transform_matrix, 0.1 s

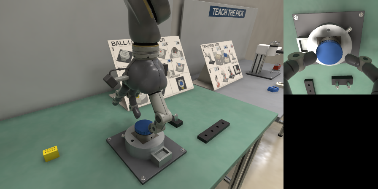R 488 -22 88, 0 0 -100, 100 -9 0, 54, tips 0 -39 163, 30 125 157, 0 38 165, -30 124 157. Base. Camera 213 205 337, 71 -56 -43, -62 -79 1
matrix: 0.094 0.996 0.002 0.488 0.996 -0.094 -0.004 -0.022 -0.004 0.002 -1.000 0.088; gripper: 0.054; thumb: 0.000 -0.039 0.163; index: 0.030 0.125 0.157; middle: 0.000 0.038 0.165; ring: -0.030 0.124 0.157
base: 0.000 0.000 0.000

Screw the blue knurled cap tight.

matrix: -0.344 0.939 0.000 0.488 0.939 0.344 0.005 -0.021 0.005 0.002 -1.000 0.088; index: 0.030 0.124 0.157
